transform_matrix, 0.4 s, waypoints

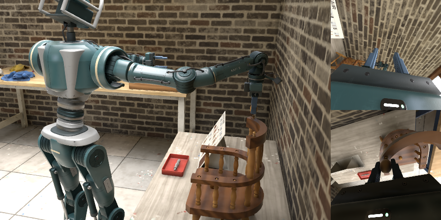R 328 -741 547, 0 0 -100, -94 -35 0, 29. L 659 -71 627, 29 -96 0, 0 0 100, 44. Base. Camera -907 -1137 965, 78 53 -32, 56 -83 0
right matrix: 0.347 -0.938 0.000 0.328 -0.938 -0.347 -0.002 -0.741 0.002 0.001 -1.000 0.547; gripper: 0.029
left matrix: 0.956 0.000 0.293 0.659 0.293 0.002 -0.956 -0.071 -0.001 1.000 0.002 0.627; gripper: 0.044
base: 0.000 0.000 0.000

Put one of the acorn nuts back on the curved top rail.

right matrix: 0.353 -0.936 -0.001 0.329 -0.936 -0.353 0.001 -0.742 -0.001 0.001 -1.000 0.537; gripper: 0.000
left matrix: 0.956 0.000 0.293 0.659 0.293 0.002 -0.956 -0.070 -0.001 1.000 0.002 0.627
